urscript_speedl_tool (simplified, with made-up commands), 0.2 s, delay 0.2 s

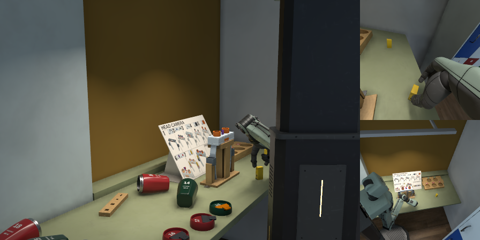R 381 465 1607, -9 95 30, 94 -2 35, 27, tips 20 24 149, 20 88 150, 8 52 90, -14 48 80. Base. Camera 1327, 0 16 99, 100 1 0

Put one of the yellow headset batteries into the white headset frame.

speedl(in_tool([-0.001, 0.000, 0.035, 0.00, 0.00, 0.00]), a=5)
rq_move(210)
set_thumb([0.000, 0.031, 0.001])
set_index([0.000, -0.020, 0.000])
set_middle([0.000, 0.000, 0.000])
set_ring([0.000, 0.000, 0.000])
set_base([0.000, 0.000, 0.00])
